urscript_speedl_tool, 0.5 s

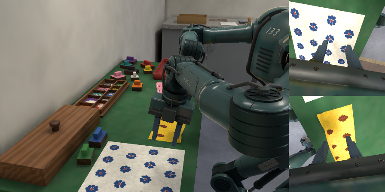R 107 404 818, -17 99 4, -95 -17 26, 45. L 57 405 643, -16 99 5, 95 17 -27, 45. Base. Camera 490, 0 40 92, 100 0 0

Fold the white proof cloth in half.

speedl(in_tool([0.000, 0.000, 0.000, 0.00, 0.00, 0.00]), a=5) # right
rq_move(151) # right
speedl(in_tool([0.000, 0.000, 0.000, 0.00, 0.00, 0.00]), a=5) # left
rq_move(150) # left
set_base([0.000, 0.150, -0.001])
